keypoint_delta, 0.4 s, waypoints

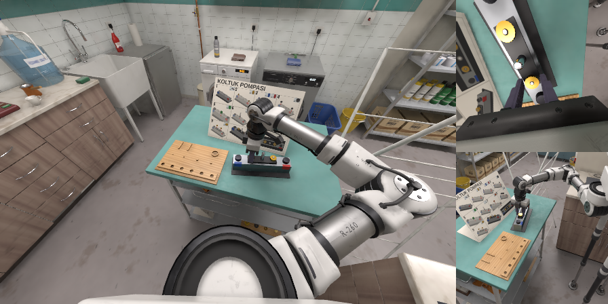R 102 497 416, 0 100 0, -26 0 -96, 33. Camera 1462, 0 75 66, 100 0 0

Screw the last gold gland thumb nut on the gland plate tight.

R500500500452500490547500510
